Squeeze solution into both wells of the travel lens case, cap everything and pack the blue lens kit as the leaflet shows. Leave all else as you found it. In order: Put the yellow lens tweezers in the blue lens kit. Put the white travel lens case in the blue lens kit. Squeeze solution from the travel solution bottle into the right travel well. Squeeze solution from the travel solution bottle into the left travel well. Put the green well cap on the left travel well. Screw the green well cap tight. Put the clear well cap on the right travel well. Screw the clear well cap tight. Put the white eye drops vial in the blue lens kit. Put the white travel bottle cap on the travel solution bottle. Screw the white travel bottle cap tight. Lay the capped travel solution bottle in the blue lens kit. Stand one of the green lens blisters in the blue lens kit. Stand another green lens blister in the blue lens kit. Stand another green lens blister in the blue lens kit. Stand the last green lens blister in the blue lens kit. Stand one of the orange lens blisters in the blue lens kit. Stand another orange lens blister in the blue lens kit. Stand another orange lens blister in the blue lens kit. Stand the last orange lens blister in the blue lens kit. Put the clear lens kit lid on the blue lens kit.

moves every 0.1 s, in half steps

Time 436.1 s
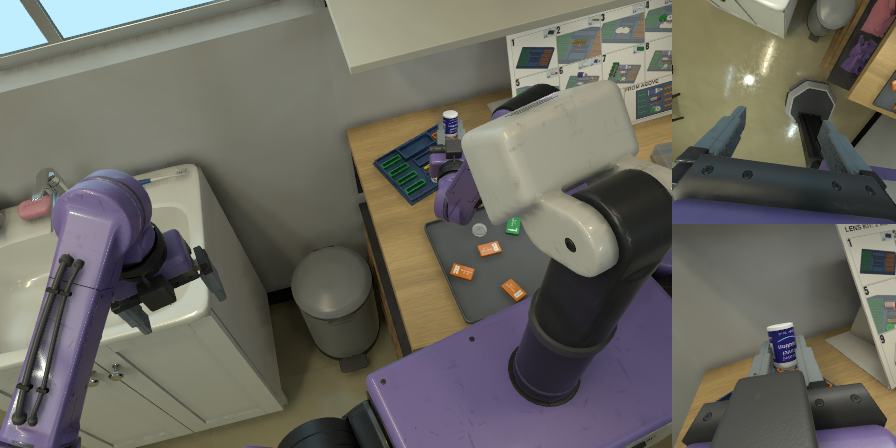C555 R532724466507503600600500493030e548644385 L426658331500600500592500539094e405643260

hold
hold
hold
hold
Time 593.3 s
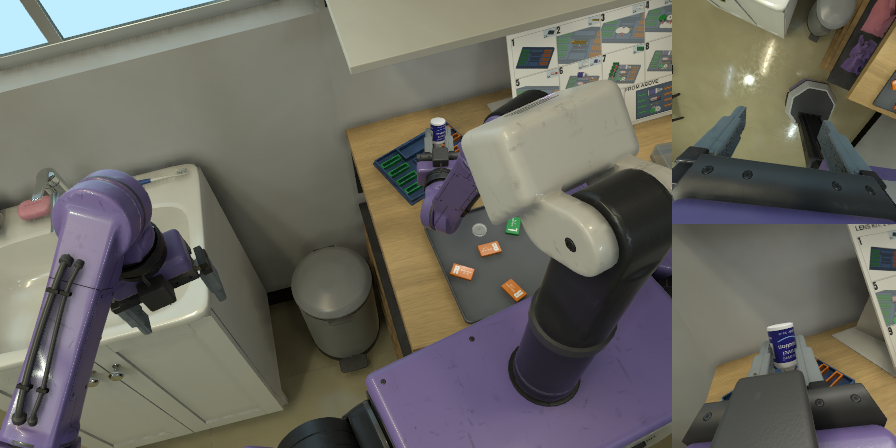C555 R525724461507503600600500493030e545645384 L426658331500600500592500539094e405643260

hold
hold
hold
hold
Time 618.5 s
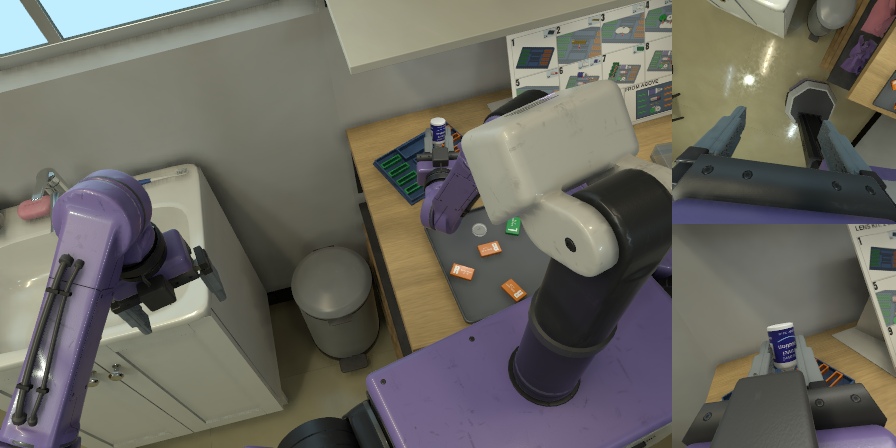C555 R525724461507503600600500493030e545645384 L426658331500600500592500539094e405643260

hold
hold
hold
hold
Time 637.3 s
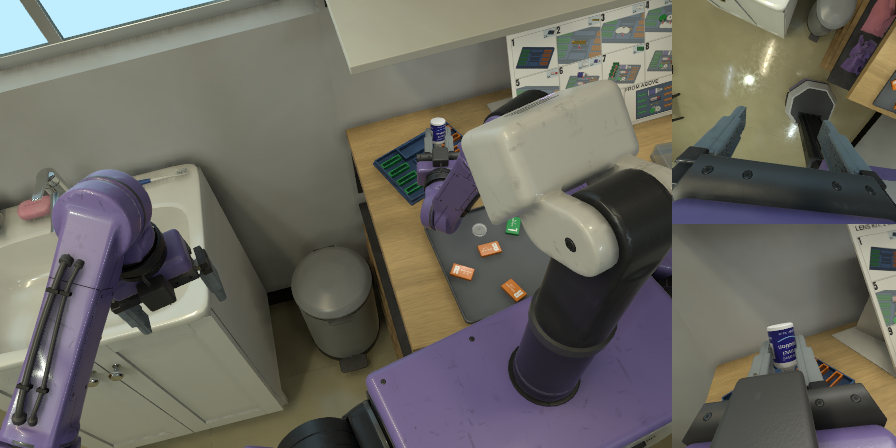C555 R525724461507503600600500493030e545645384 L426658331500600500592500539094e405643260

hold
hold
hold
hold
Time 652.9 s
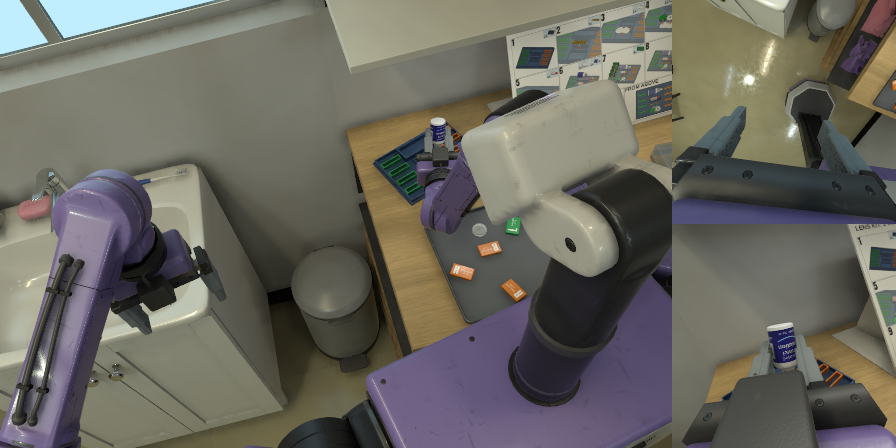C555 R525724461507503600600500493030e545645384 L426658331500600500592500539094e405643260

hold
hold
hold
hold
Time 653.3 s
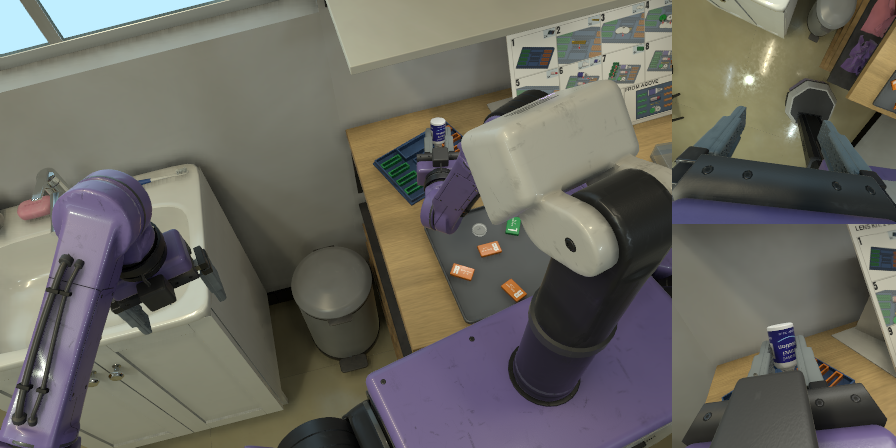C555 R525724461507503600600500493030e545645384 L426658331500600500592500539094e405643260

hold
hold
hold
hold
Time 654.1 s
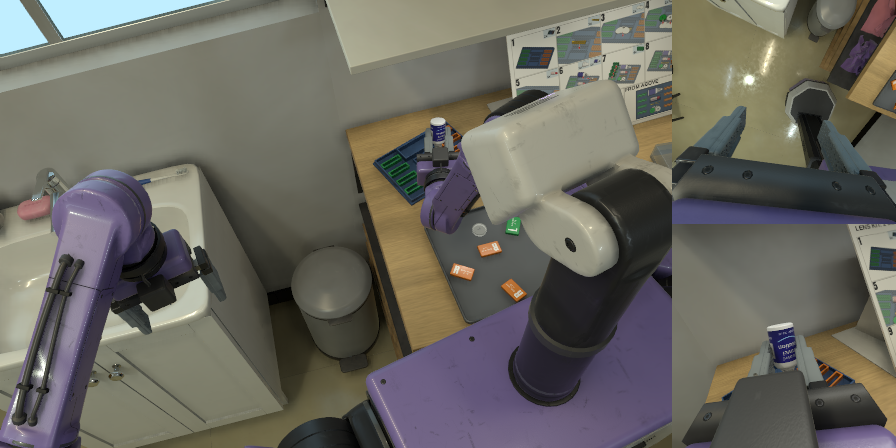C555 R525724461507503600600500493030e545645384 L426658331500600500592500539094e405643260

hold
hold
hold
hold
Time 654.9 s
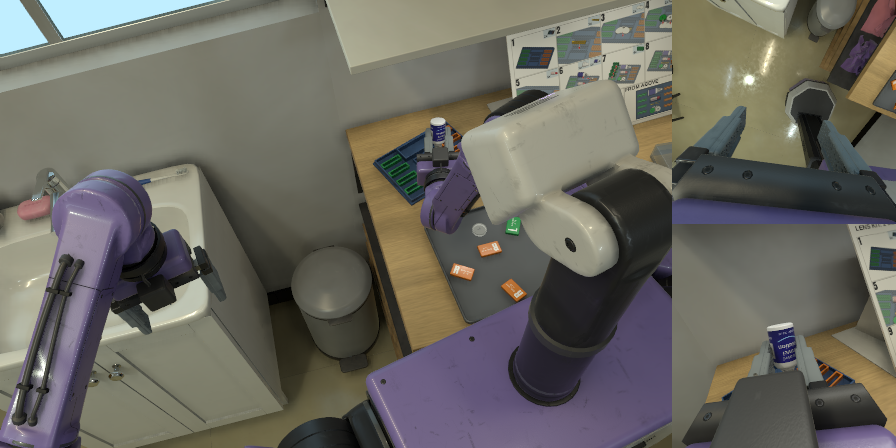C555 R525724461507503600600500493030e545645384 L426658331500600500592500539094e405643260

hold
hold
hold
hold
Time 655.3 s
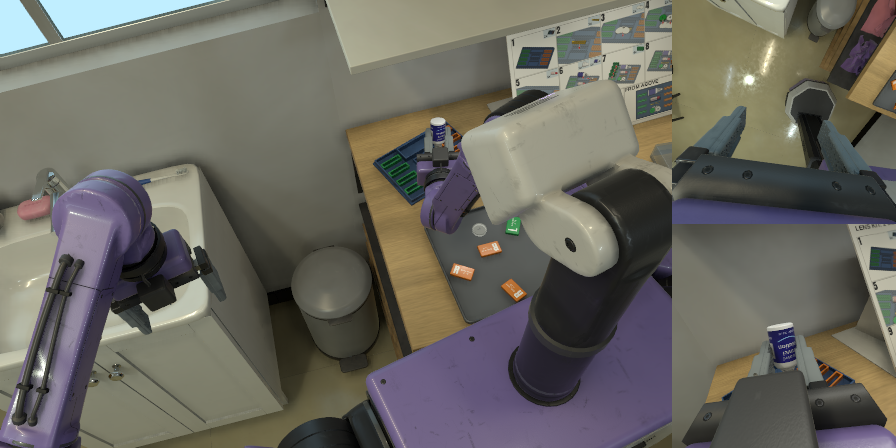C555 R525724461507503600600500493030e545645384 L426658331500600500592500539094e405643260

hold
hold
hold
hold
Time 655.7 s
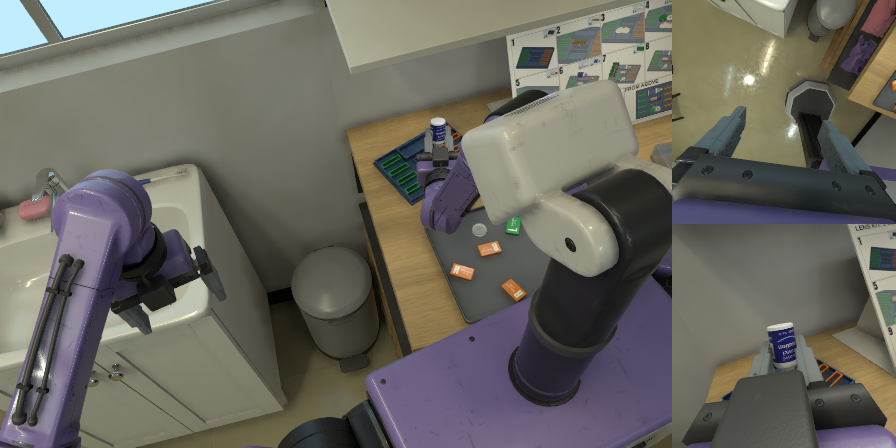C555 R525724461507503600600500493030e545645384 L426658331500600500592500539094e405643260

hold
hold
hold
hold
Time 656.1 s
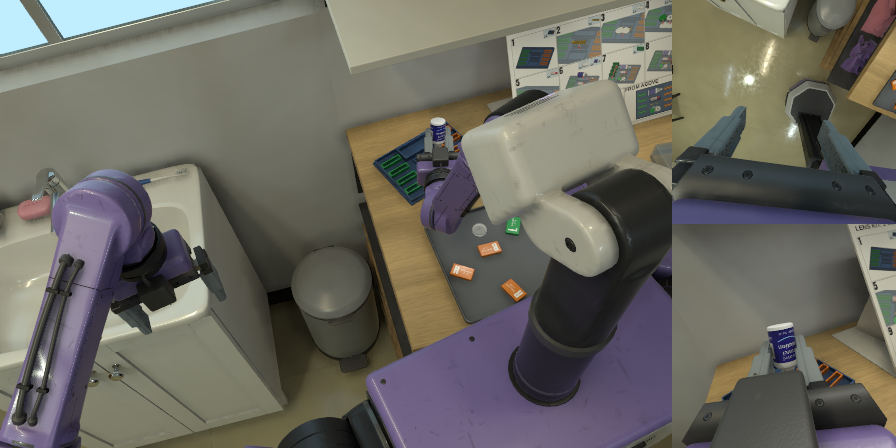C555 R525724461507503600600500493030e545645384 L426658331500600500592500539094e405643260

hold
hold
hold
hold
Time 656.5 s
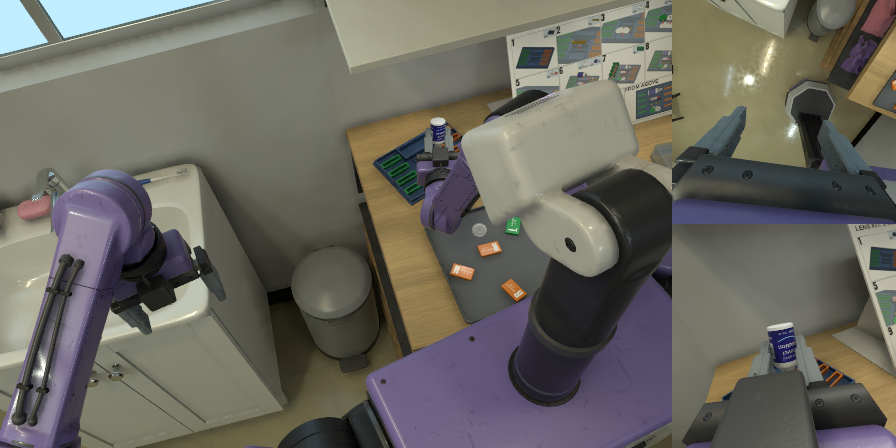C555 R525724461507503600600500493030e545645384 L426658331500600500592500539094e405643260

hold
hold
hold
hold
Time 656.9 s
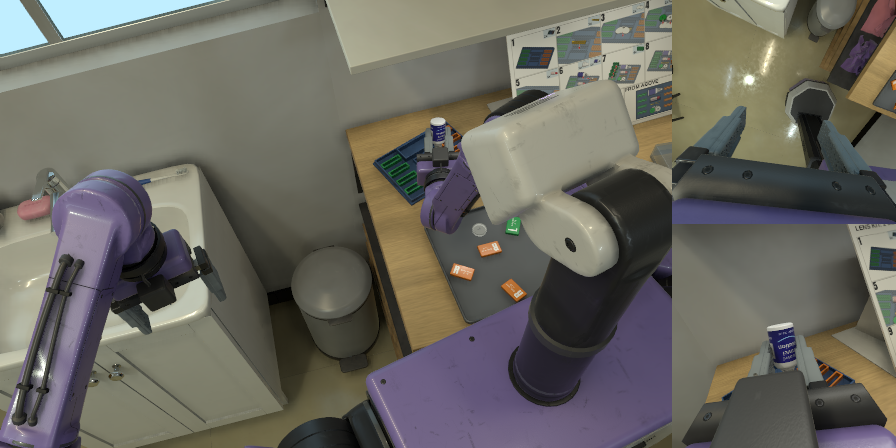C555 R525724461507503600600500493030e545645384 L426658331500600500592500539094e405643260

hold
hold
hold
hold
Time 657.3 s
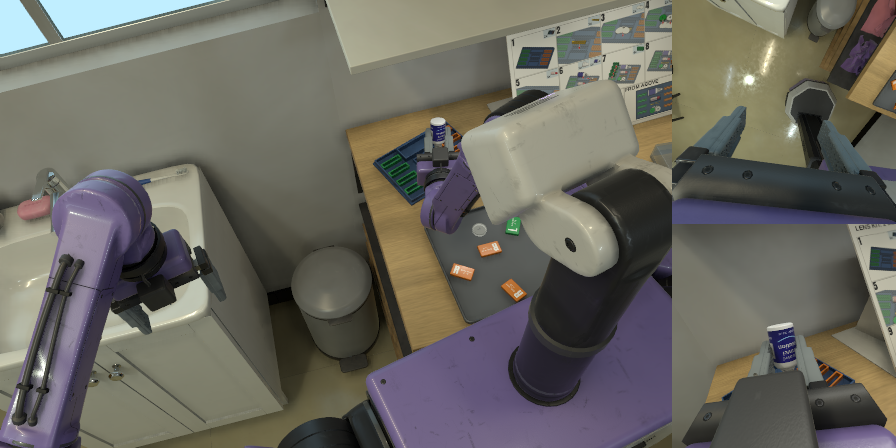C555 R525724461507503600600500493030e545645384 L426658331500600500592500539094e405643260

hold
hold
hold
hold
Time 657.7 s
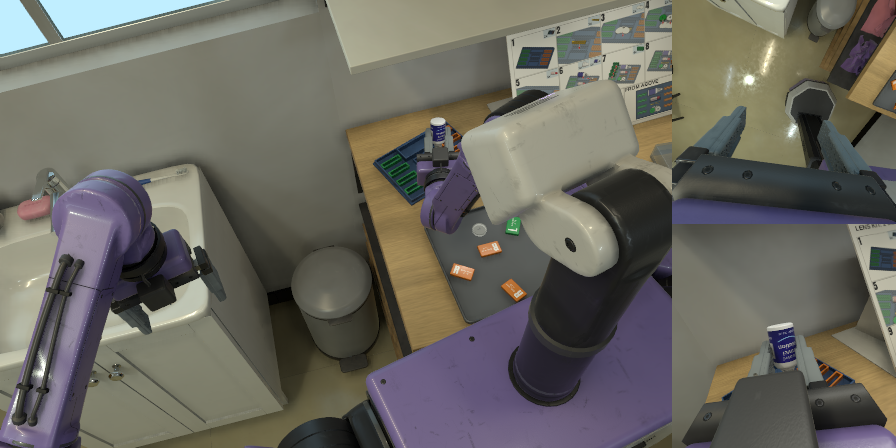C555 R525724461507503600600500493030e545645384 L426658331500600500592500539094e405643260

hold
hold
hold
hold
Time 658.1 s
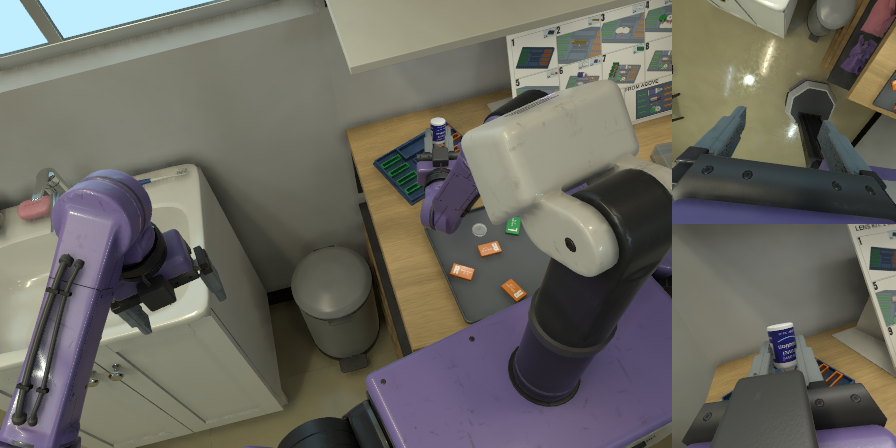C555 R525724461507503600600500493030e545645384 L426658331500600500592500539094e405643260

hold
hold
hold
hold
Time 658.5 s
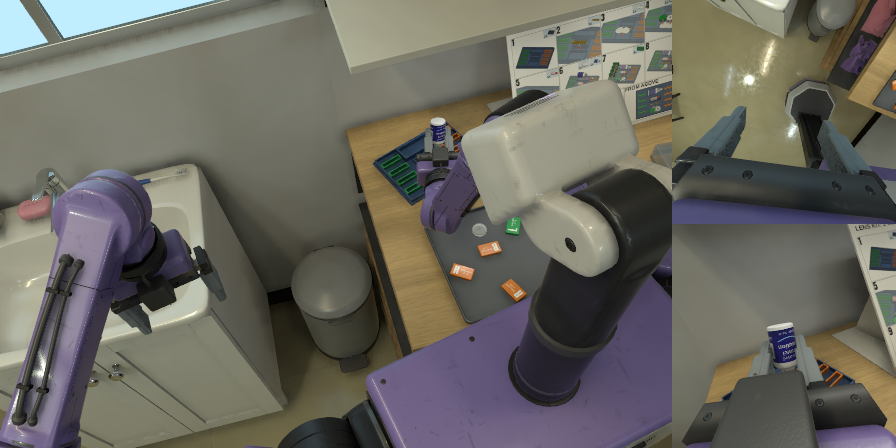C555 R525724461507503600600500493030e545645384 L426658331500600500592500539094e405643260

hold
hold
hold
hold
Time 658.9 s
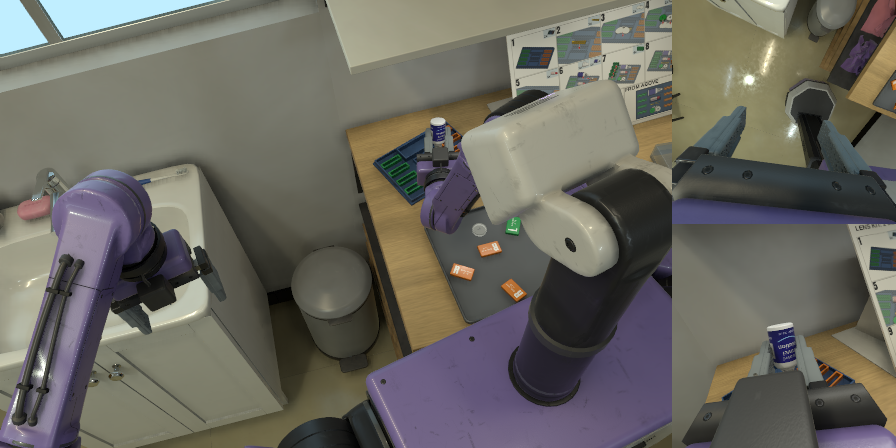C555 R525724461507503600600500493030e545645384 L426658331500600500592500539094e405643260

hold
hold
hold
hold
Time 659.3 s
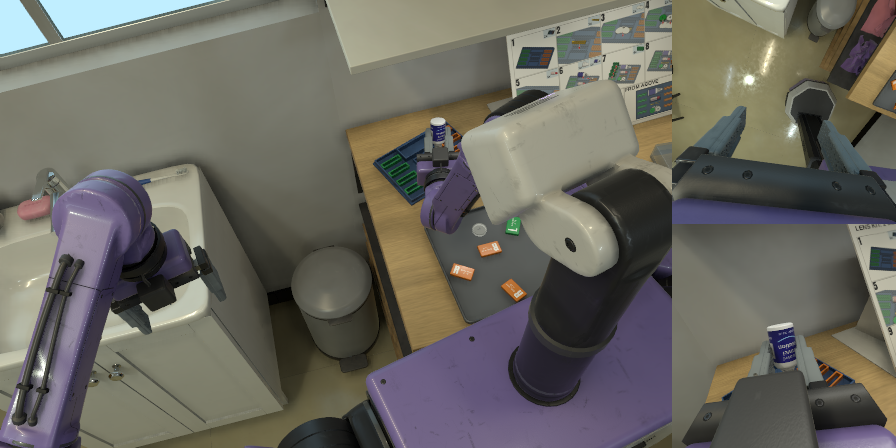C555 R525724461507503600600500493030e545645384 L426658331500600500592500539094e405643260

hold
hold
hold
hold
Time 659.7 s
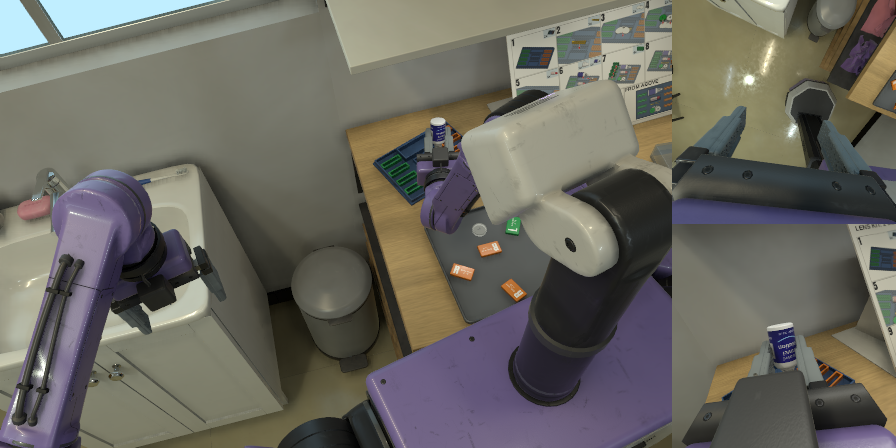C555 R525724461507503600600500493030e545645384 L426658331500600500592500539094e405643260

hold
hold
hold
hold
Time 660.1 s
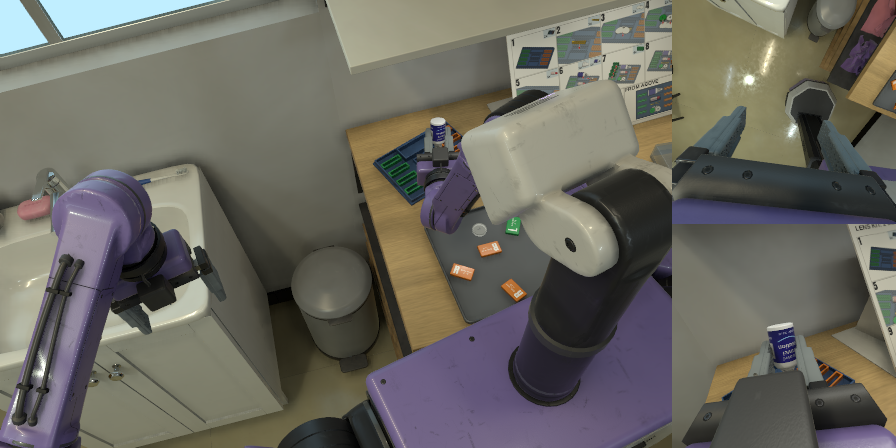C555 R525724461507503600600500493030e545645384 L426658331500600500592500539094e405643260

hold
hold
hold
hold
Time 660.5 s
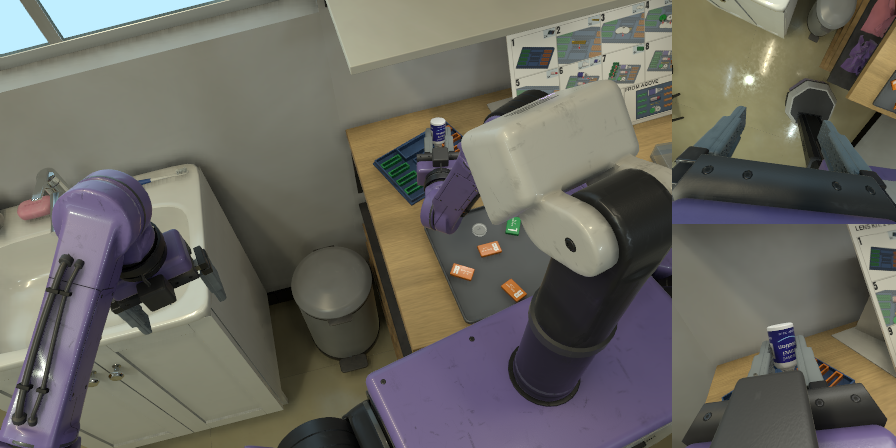C555 R525724461507503600600500493030e545645384 L426658331500600500592500539094e405643260

hold
hold
hold
hold
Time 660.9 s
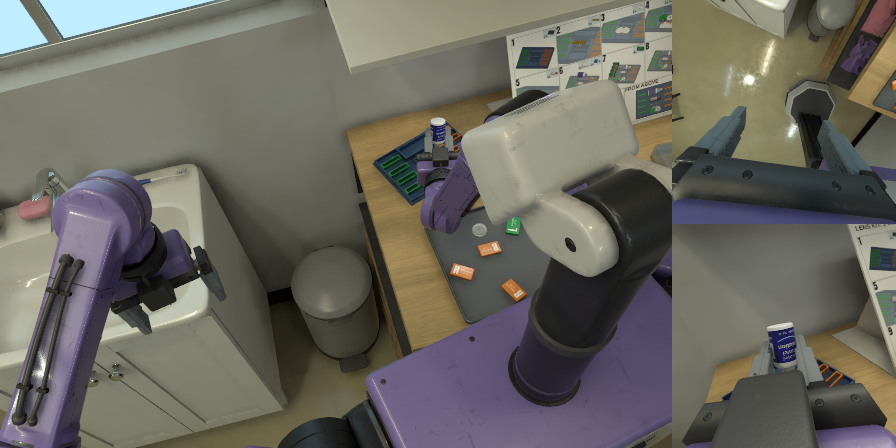C555 R525724461507503600600500493030e545645384 L426658331500600500592500539094e405643260

hold
hold
hold
hold
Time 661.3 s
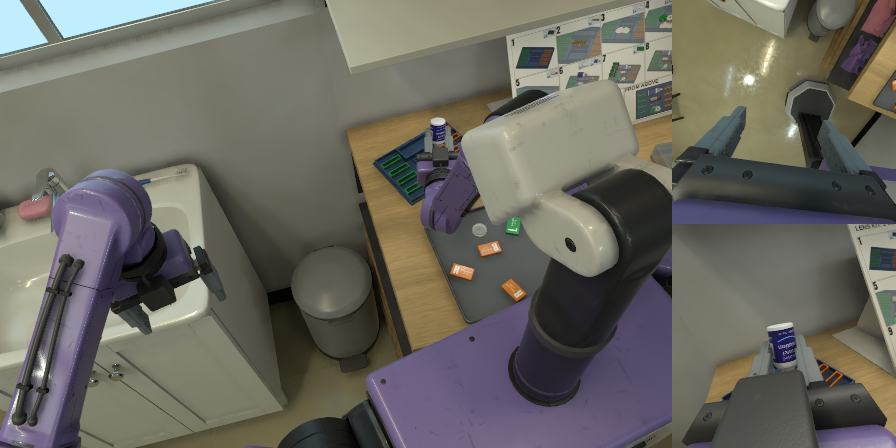C555 R525724461507503600600500493030e545645384 L426658331500600500592500539094e405643260

hold
hold
hold
hold
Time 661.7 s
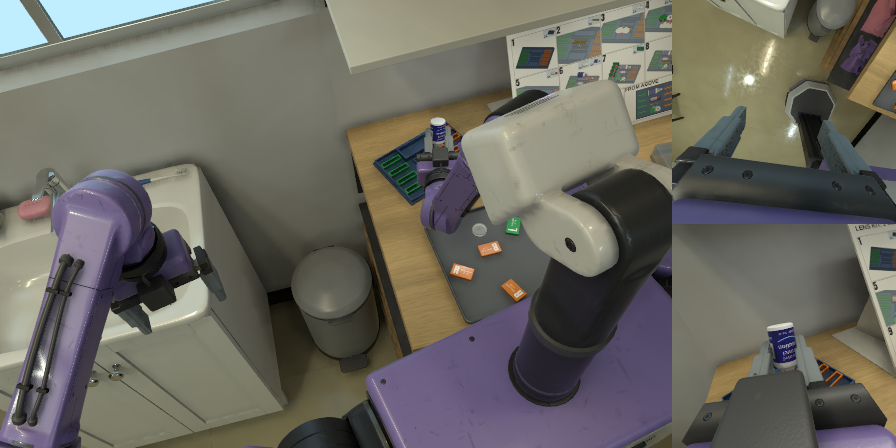C555 R525724461507503600600500493030e545645384 L426658331500600500592500539094e405643260

hold
hold
hold
hold
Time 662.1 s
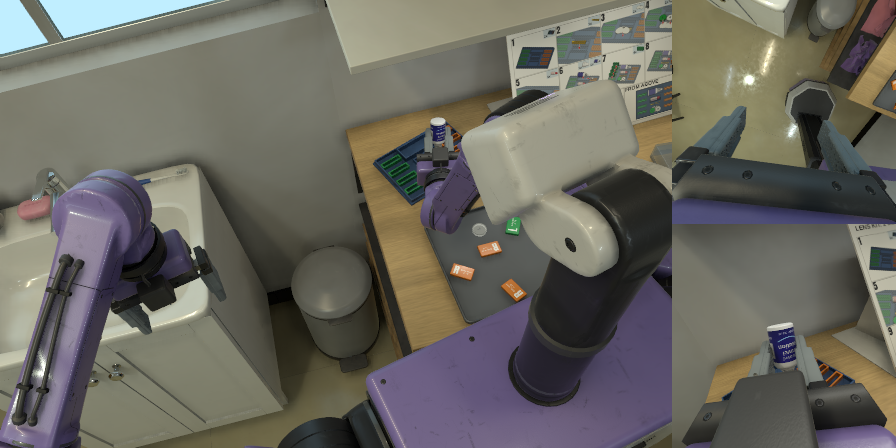C555 R525724461507503600600500493030e545645384 L426658331500600500592500539094e405643260

hold
hold
hold
hold
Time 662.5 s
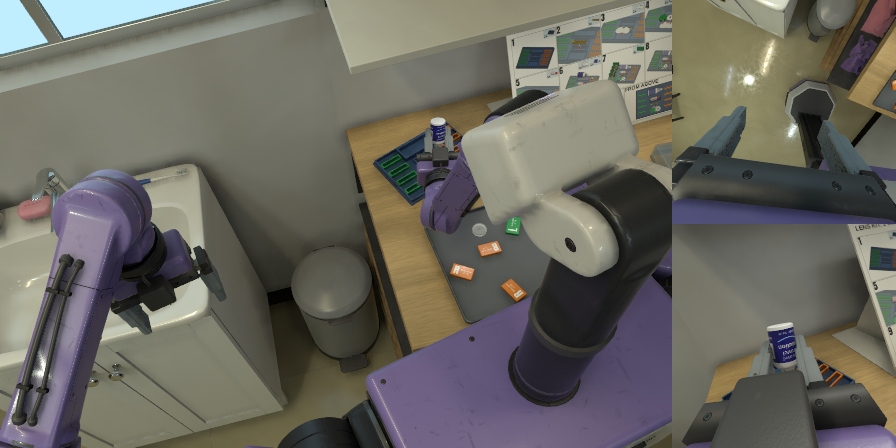C555 R525724461507503600600500493030e545645384 L426658331500600500592500539094e405643260

hold
hold
hold
hold
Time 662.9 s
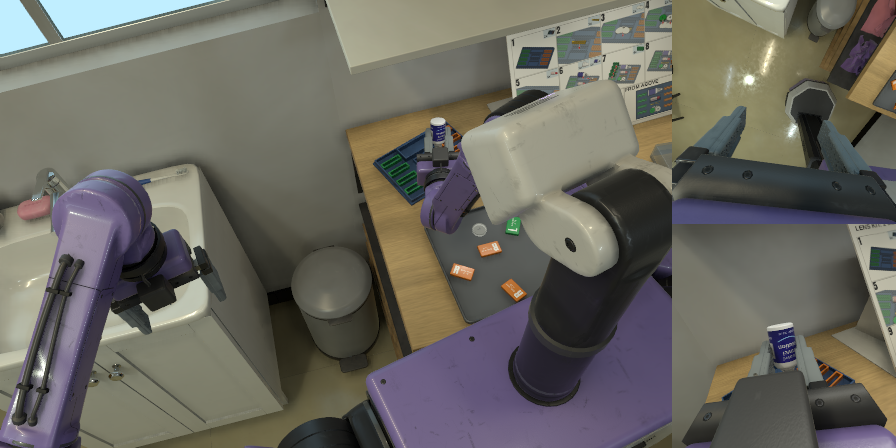C555 R525724461507503600600500493030e545645384 L426658331500600500592500539094e405643260

hold
hold
hold
hold
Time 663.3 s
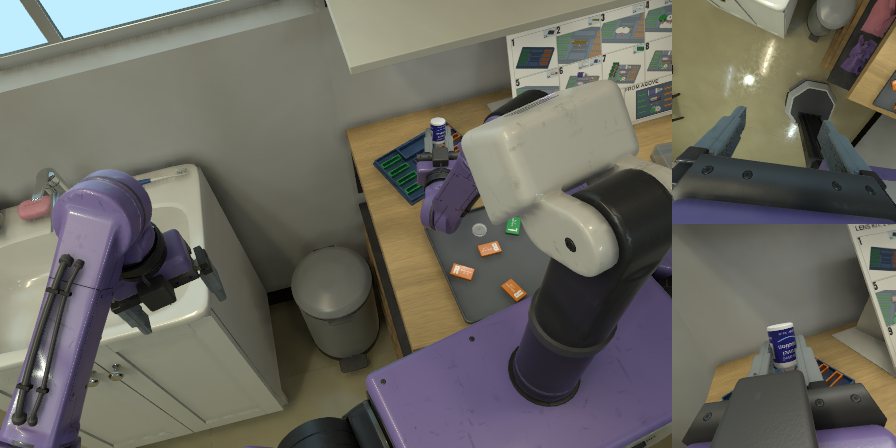C555 R525724461507503600600500493030e545645384 L426658331500600500592500539094e405643260

hold
hold
hold
hold
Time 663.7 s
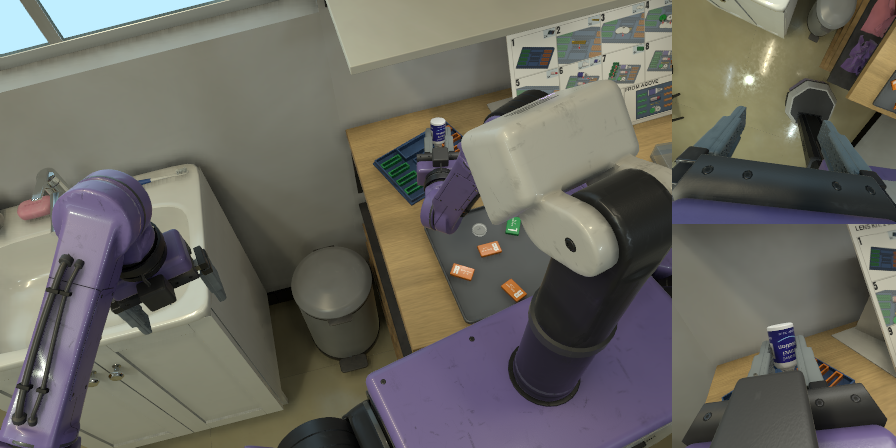C555 R525724461507503600600500493030e545645384 L426658331500600500592500539094e405643260

hold
hold
hold
hold
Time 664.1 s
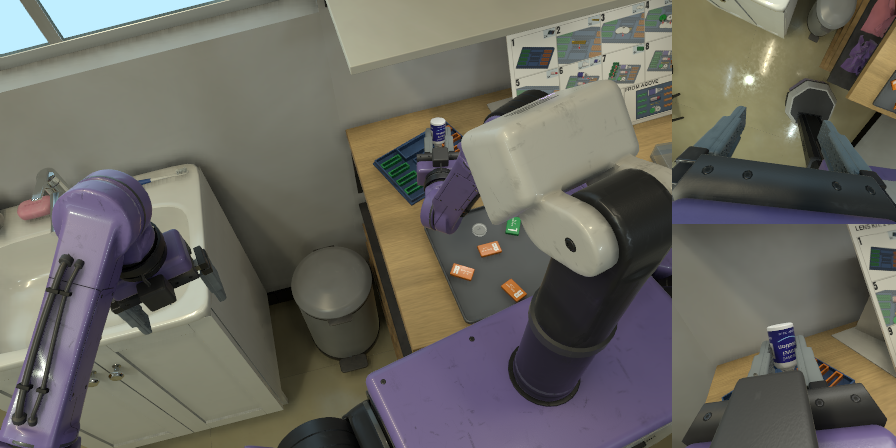C555 R525724461507503600600500493030e545645384 L426658331500600500592500539094e405643260

hold
hold
hold
hold
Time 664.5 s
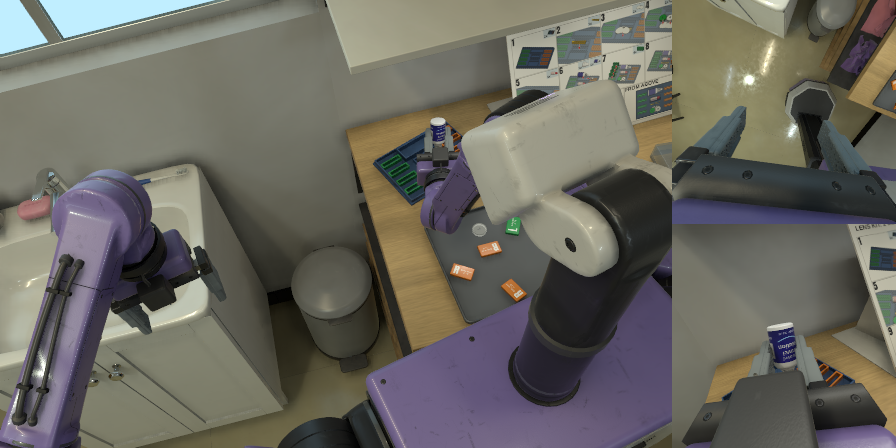C555 R525724461507503600600500493030e545645384 L426658331500600500592500539094e405643260

hold
hold
hold
hold
